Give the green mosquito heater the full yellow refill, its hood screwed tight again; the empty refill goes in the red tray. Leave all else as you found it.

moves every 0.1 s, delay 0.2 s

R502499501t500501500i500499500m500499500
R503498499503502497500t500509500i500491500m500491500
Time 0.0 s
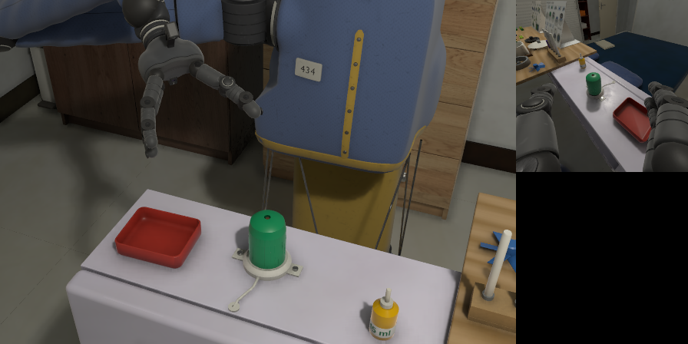C537 R474638468542542420410508457152t500408677i515590678m485590678e353644584

R504497497508506492500t500512500i500488500m500488500
R507497494515512485500t500511499i500489499m500489499
R508497492521517479500t500508499i500490499m500490499
R510497490524521476500t500507500i500489500m500489500
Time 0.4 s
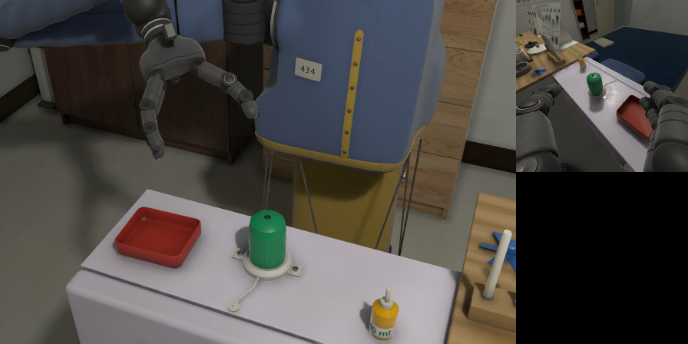C537 R475637468541545421409520464139t500418677i515580679m485580679e353643581

R510497490525524476500t500506500i500488500m500488500
R510496490525526476500t500506500i500488500m500488500e515472462
R509496490525528477500t500507500i500488500m500488500e516470465
R510496490524529477500t500508500i500488500m500488500
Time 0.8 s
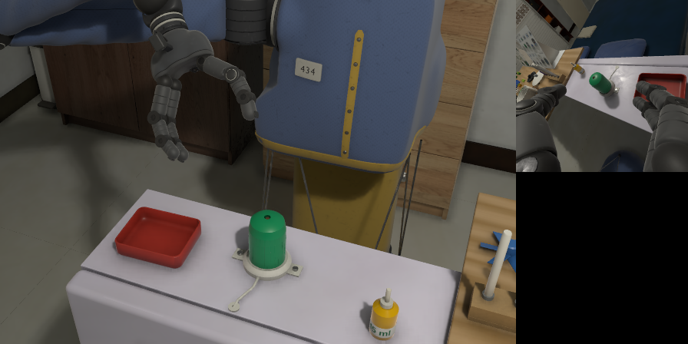C537 R479637463536559428419558507117t500427677i515566678m485566678e358634563

R511496489524532478500t500508500i500495500m500495500e519471466
R510496489524534479500t500509500i500495500m500495500e519460477
R511496489522536480500t500509500i500496500m500496500e520451486
R510496489521537481500t500510500e521451490
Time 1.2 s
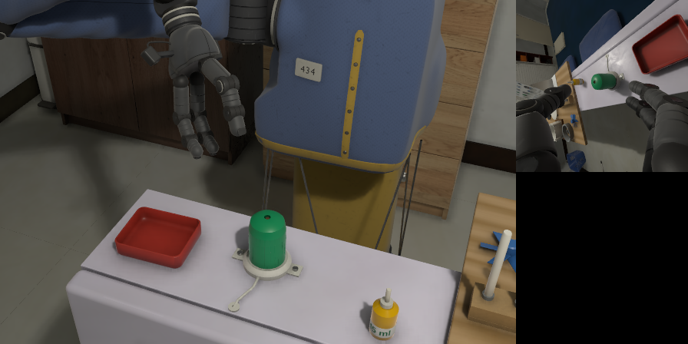C537 R482637458529573438458568560096t500436677i515555678m485555678e366621547

R510496489520538482500t500502500i500496500m500496500e523452491
R510496489520540483500i500499500m500499500e525453491
R511496489518541485500t500501500i500499500m500499500e529453490
R511497488517541487500t500510500i500494500m500494500e531456489
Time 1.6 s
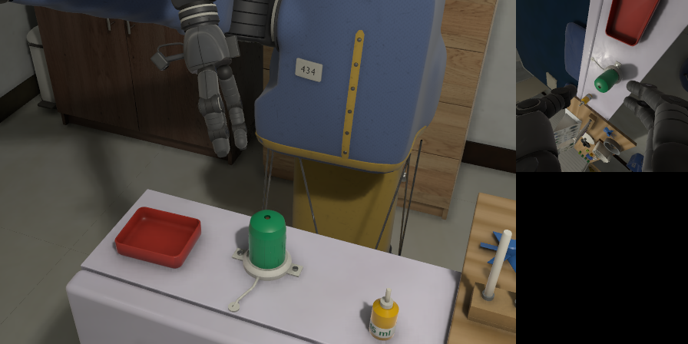C537 R486636454520584450518547586084t500444677i515551678m485551678e376599541

R510498488516542488500t500504500i500501500m500501500e532459489
R510498489515543489500i500501500m500501500e533463489
R510500489513543491500e534463492
R510503489512542492500e538455501
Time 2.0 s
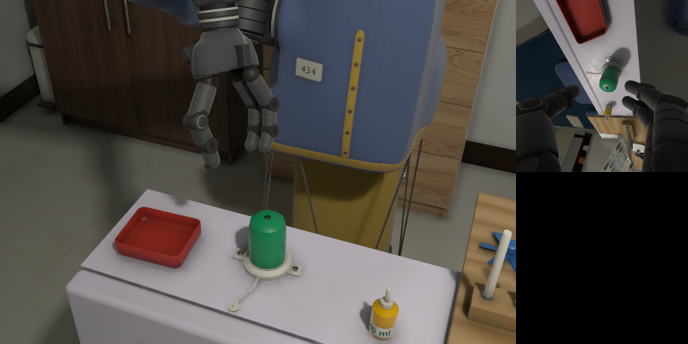C537 R490636448510593464574517565077t500449677i515549678m485549678e390579536

R511504489511543492500e543447508
R510505489510545493500e548447510
R510508489509546494500e548457505
R509510488509546494500e542472496
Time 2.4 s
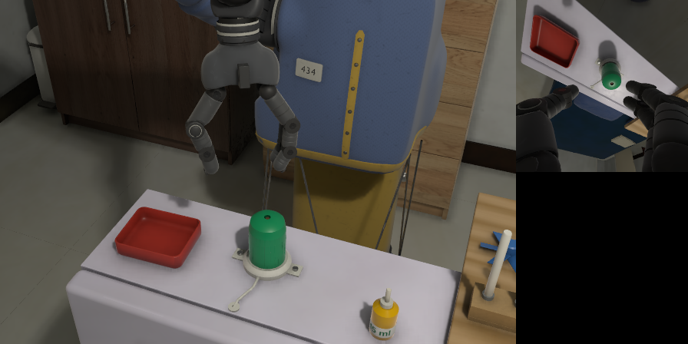C537 R494638444503597478600498507080t500448677i515550678m485550678e408558536

R509513488509546495500e529493481
R509514488508545496500e523501477
R508515489507541497500e520503478
R508510492506534499500e516505481
